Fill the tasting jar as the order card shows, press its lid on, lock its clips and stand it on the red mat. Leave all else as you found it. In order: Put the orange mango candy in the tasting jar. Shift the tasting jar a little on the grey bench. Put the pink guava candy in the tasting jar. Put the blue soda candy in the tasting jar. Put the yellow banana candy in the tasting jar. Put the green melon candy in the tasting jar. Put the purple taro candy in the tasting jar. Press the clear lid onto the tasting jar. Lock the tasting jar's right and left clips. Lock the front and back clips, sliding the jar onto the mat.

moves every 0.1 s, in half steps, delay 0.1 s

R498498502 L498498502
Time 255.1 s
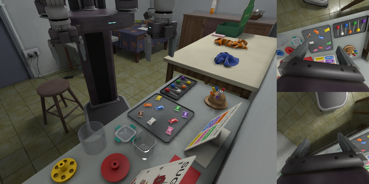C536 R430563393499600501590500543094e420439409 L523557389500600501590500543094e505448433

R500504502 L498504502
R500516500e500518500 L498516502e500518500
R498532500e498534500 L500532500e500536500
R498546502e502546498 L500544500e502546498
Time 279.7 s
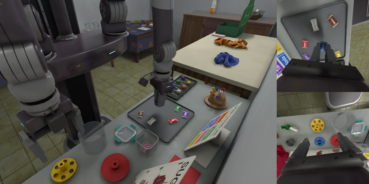C536 R454583307499600501558500581094e442459325 L523601369500600500454500589020e511478388

L469476406498476500500
L470478408498478500500
L471478406498478500500
L469482406498476502500
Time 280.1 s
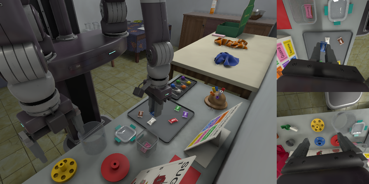C536 R454583307499600501558500581094e442459325 L517596349500600500439500579020e502478381

L469492406498476502500
L473500414498478500500
L478502429498484500500
L485502454498490500500
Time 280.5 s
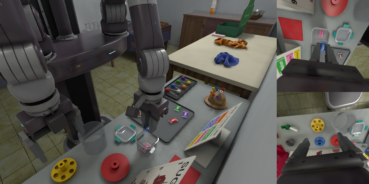C536 R454583307499600501558500581094e442459325 L511595329500600501426500568020e496484373

L495500483
L500500498498498500500
L500498502
hold
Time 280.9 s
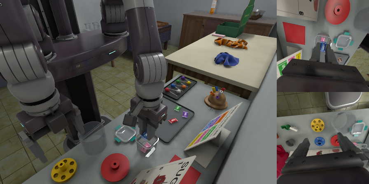C536 R454583307499600501558500581094e442459325 L510595325500600500424500565020e495487371

hold
hold
L500514502
L500530502
L502548502
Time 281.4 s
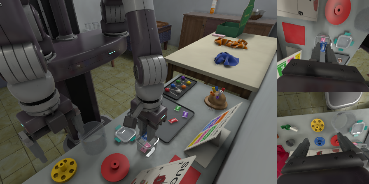C536 R454583307499600501558500581094e442459325 L510597325500600500424500565020e495488370

L502558502498502500500
L501548504
L498530502498500498510
L498514502500500498503
